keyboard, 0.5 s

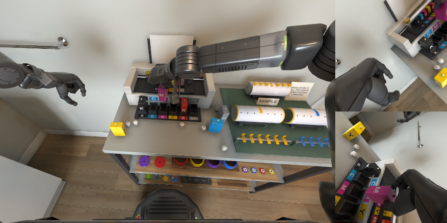R -21 382 442, 14 87 48, -96 1 26, 12, tips 15 28 124, 15 65 125, 6 44 63, -10 42 56, -22 41 51. L -340 371 362, 1 100 0, -27 0 -96, 21, tips 15 -22 124, 15 -72 126, 7 -44 74, -10 -40 66, -21 -39 59. Base. Head 0 50. Camera 563, 0 78 62, 100 0 0

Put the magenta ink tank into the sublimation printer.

R> a2 f58 w1 q9 x12 L> x1
